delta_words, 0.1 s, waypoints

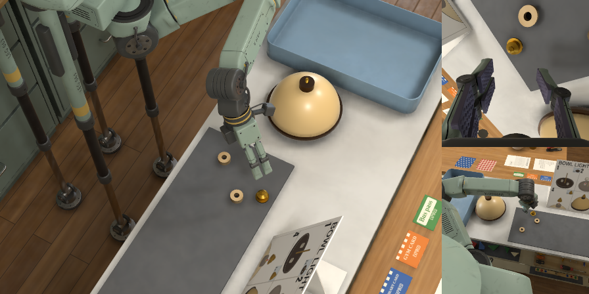R 27 1514 869, 25 93 -26, -41 34 85, 56. Camera 2452, -3 86 52, 100 4 0

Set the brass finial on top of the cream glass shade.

R left 6 down 8 near 12 tipnear 1 ccw 2 tipleft 1
